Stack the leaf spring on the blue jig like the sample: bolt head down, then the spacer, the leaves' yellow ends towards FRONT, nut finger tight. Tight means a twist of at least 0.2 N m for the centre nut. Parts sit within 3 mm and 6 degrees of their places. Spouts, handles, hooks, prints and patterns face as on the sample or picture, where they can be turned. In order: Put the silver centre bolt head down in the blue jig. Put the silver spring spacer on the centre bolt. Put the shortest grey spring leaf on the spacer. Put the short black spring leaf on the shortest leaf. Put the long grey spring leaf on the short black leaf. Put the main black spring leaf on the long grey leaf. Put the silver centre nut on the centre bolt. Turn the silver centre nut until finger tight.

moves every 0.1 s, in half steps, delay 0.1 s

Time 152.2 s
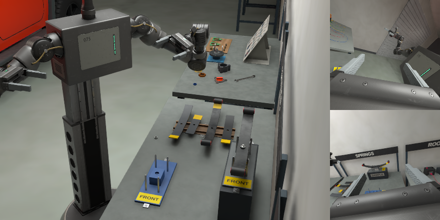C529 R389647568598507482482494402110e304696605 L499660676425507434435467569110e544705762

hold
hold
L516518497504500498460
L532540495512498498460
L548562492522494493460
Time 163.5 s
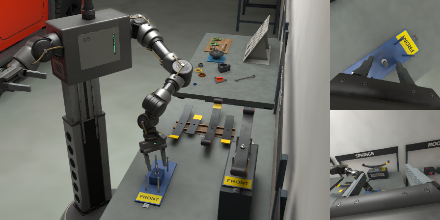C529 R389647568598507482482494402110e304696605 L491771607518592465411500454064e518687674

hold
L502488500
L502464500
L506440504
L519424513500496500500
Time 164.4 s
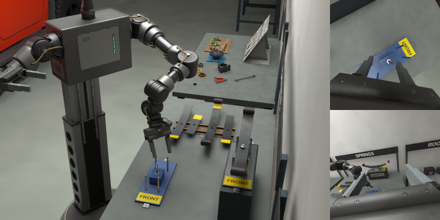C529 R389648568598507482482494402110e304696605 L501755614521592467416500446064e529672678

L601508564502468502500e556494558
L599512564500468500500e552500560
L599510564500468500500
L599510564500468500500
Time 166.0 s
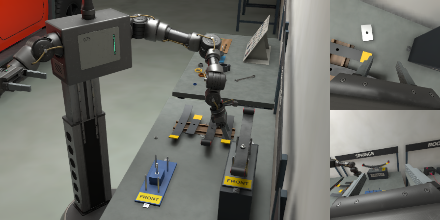C529 R389647568598507482482494402110e304696605 L580763665539592496489500401064e556672723

L597514564500468500500
L593520562500470500500
L578536553500474498500
L554556538500482498500
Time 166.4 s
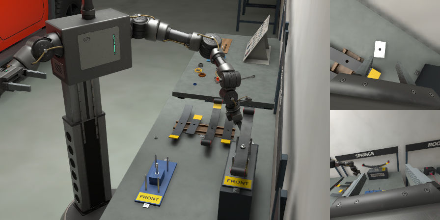C529 R389647568598507482482494402110e304696605 L600766677538592504511500401064e556675726

L529562519500490498500
L512556508
L500536498
L498518498
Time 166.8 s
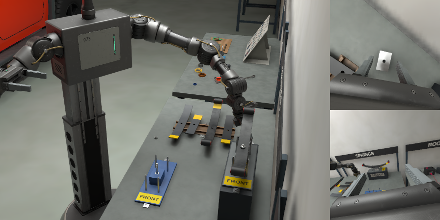C529 R389647568598507482482494402110e304696605 L606778681538592507517500402064e553682722

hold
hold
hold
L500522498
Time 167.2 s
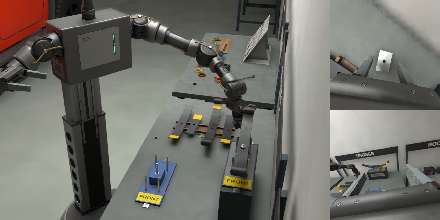C529 R389647568598507482482494402110e304696605 L605779681539592507517500401064e553682722

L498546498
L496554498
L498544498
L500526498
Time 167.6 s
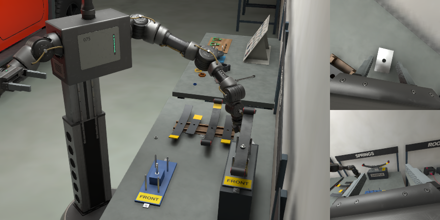C529 R389647568598507482482494402110e304696605 L605787681539592507517500401064e549688717

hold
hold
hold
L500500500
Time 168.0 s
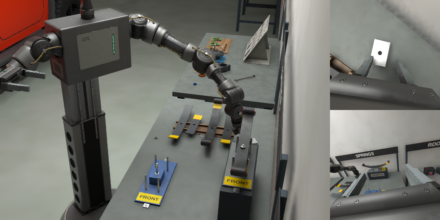C529 R388648568598507482482494402110e304696605 L605787681539592508517501401064e549688716

L502484502
L512474510
L519474521
L519490529
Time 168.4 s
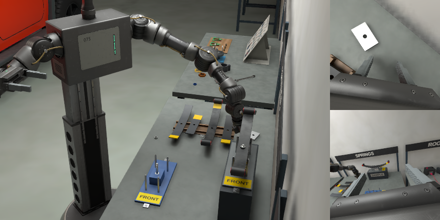C529 R389648568598507482482494402110e304696605 L606784682539592507517500401064e551685720

L521506527
L515520517
L508526506
L500526500
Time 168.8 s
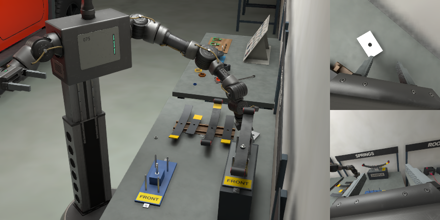C529 R389647568598507482482494402110e304696605 L610786687539592507517500401064e551687721

L498520498
L498514500
hold
hold
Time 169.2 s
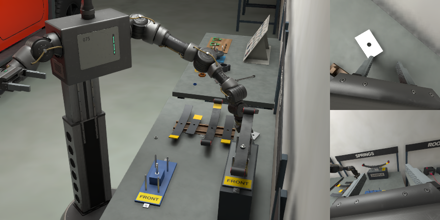C529 R388647568598507482482494402110e304696605 L610787686539592507517501401064e549689719

hold
L500492500498500502525
L500470500496502502500
L506458502496512500500
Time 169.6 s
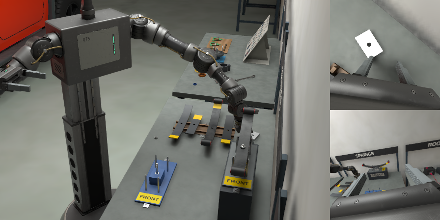C529 R389648568598507482482494402110e304696605 L610787686539592508517501401065e551687721

L504460506498526500500
L504470512500534500500
L509476516500536500500
L513488522500538502500
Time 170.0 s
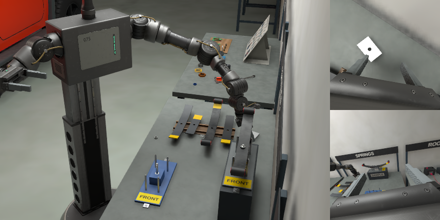C529 R389647568598507482482494402110e304696605 L611779688539592500500500400089e555680732

L515496525498538502500
L515500527498538500500
L513502530498538500500
L513500528500538500500
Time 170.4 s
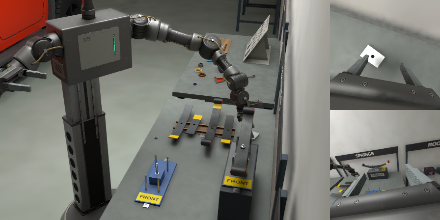C529 R389647568598507482482494402110e304696605 L614778693537592489473500404089e557678742

L511500528500536500500
L511500524500534500500
L509502524500528500500
L509502518500522500500
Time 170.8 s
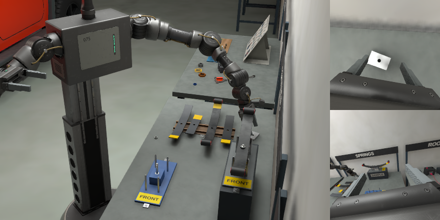C529 R389647568598507482482494402110e304696605 L616778698534592481450500413089e558677747

L507500516500516500500
L504500510
hold
hold
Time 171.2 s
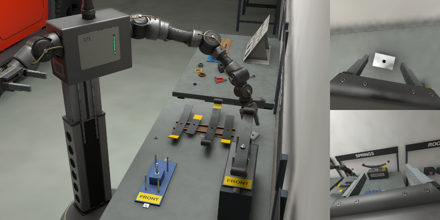C529 R389647568598507482482494402110e304696605 L617779701532592478442500418089e558676749

hold
hold
L498524500
L498548500
L496556500
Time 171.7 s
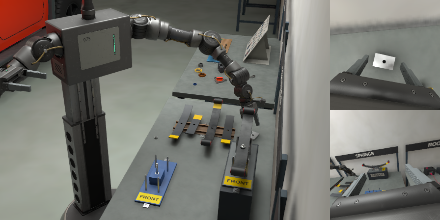C529 R389647568598507482482494402110e304696605 L617782701532592478442500418089e557680747

L500544498
L500526500
hold
hold
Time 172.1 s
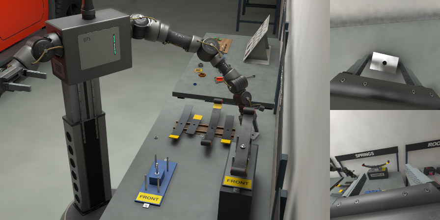C529 R389648568598507482482494402110e304696605 L617789700532592478442500418089e555685744

hold
L500500500
L500500500498500500460
L500500500498500500460
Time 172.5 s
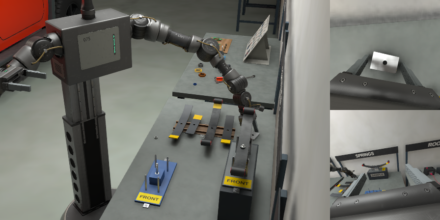C529 R389647568598507482482494402110e304696605 L617789700532592478443500418089e555685744

L500500500500500500460
L500500500500500500460
L500500500500500500490
L500500500500500500490
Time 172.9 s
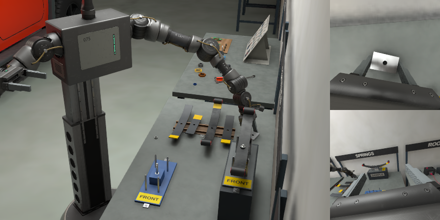C529 R389647568598507482482494402110e304696605 L617789700532592477443500418070e555685744

L500488500500500500490
L500464500
L500434500e517444529
L496410498500498500500
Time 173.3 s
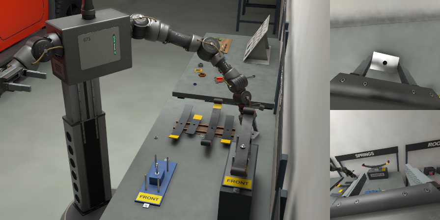C529 R389647568598507482482494402110e304696605 L617785700532592477443500418070e557679747

L482404489500496500500
L461408472500494500500
L436430452500494502500
L420454439500494502500
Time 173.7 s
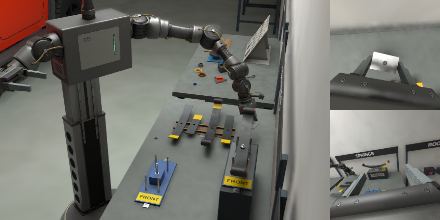C529 R389647568598507482482494402110e304696605 L612767697533592478445500416070e559667754

L411476431502494502500
L407486428502492500500e504490458
L405490428500492500500
L405492430500494500500
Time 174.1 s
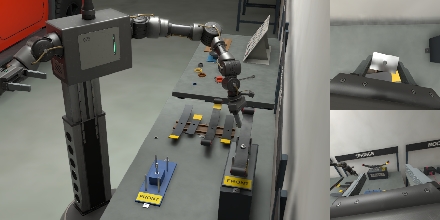C529 R389647568598507482482494402110e304696605 L594762684534592480450500414070e560665748

L407492432500494500500
L407492432500494500500
L405492430500494502500
L407492432500494502500
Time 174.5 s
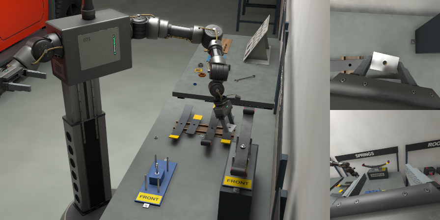C529 R389647568598507482482494402110e304696605 L575760670535592481453500412070e559667734

L405490430500492500500
L407490432500492500500e474500397
L407490432500492500500
L407490430500494500500e460488387
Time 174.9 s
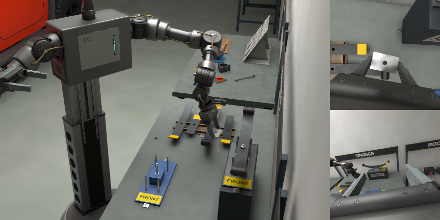C529 R389647568598507482482494402110e304696605 L556758656535592483458499409070e554667715

L405492432502494500500e451472380
L407490430502494500500e441466378
L407490432500492500500e429466383
L407490432500492500500e422466389
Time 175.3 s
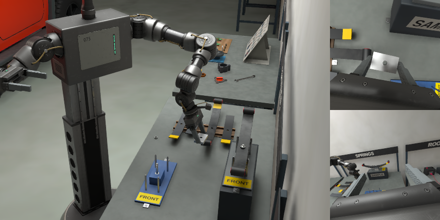C529 R389648568598507482482494402110e304696605 L537757642536592485462500408070e542662691

L407488432500494500500e416468397
L405490432500494500500e412482407
L405490432500494500500e405482414
L407488432500492500500e401486422
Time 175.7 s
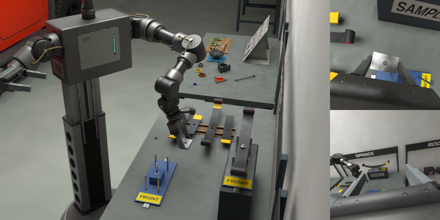C529 R389648568598507482482494402110e304696605 L518755629537592487467500406070e525657672

L407490430500492500500e403496434
L407494432498494500500e402510442
L413502435498496500500
L426516447500496500500
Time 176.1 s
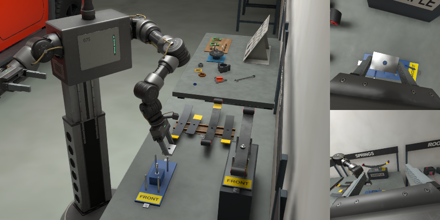C529 R389647568598507482482494402110e304696605 L499753614537592489471500404070e504658660

L446530462500496500500
L475538481
L496532496
L502518502
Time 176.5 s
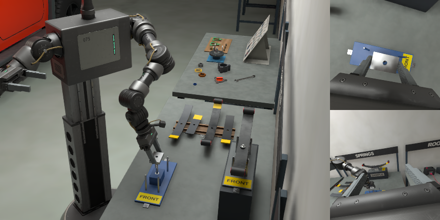C529 R389648568598507482482494402110e304696605 L490760608538592490473500404070e494665656

hold
hold
hold
hold
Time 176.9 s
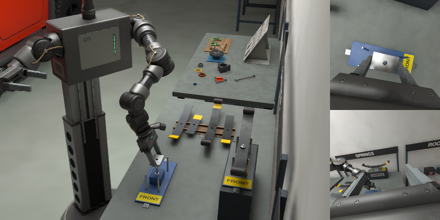C529 R389647568598507482482494402110e304696605 L490761608537592490473500404070e494665656

hold
L502504500
L502510500
L500512500
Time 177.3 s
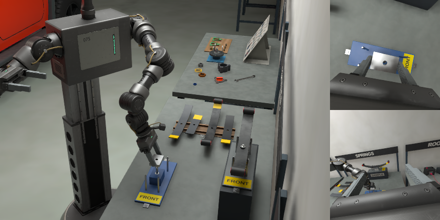C529 R389647568598507482482494402110e304696605 L490762608537592490473500404070e494666656

L500510500
L500510500
L500508500
hold
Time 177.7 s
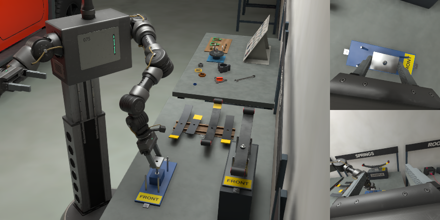C529 R389648568598507482482494402110e304696605 L490764608537592490473500404070e493668656

L502502500
hold
L500500502
hold
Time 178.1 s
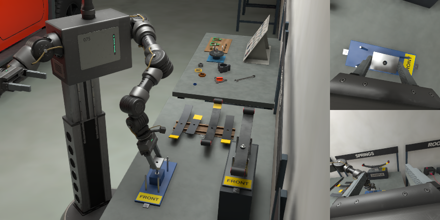C529 R389647568598507482482494402110e304696605 L491765608538592490473500404070e493668656

hold
L500516500
L500534500
L500548502
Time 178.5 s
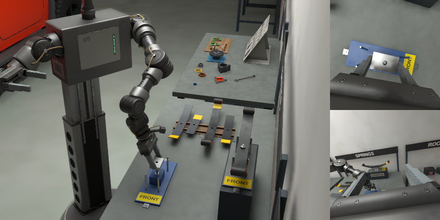C529 R389647568598507482482494402110e304696605 L491767608537592490473500404070e492670657

L500546500
L500542500
L498530500e492532506
L500516502
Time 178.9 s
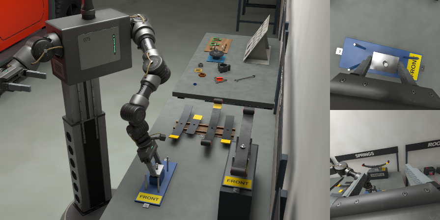C529 R389648568598507482482494402110e304696605 L491776608538592490473500404070e489677657

L500506502
hold
hold
hold
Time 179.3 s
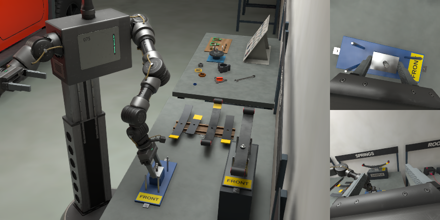C529 R389647568598507482482494402110e304696605 L490777608537592489473500404070e490678658

L500502500500500500514
hold
hold
hold
hold
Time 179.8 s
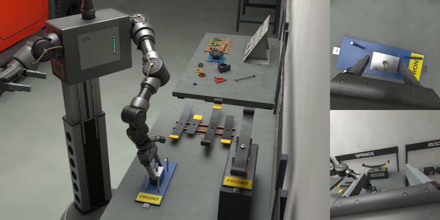C529 R389648568598507482482494402110e304696605 L490777608537592489473500404084e490678658

hold
L500486502
L500462502
L504434502500498500500
L504412506500492502500
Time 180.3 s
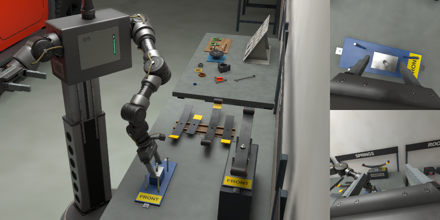C529 R389648568598507482482494402110e304696605 L490770608537592489473499404084e492674657

L513410530500484502500e538430499
L526428561502474502500e550424508
L542456592502466502500e559428516
Re500502500 L548484608502460502500e559438522
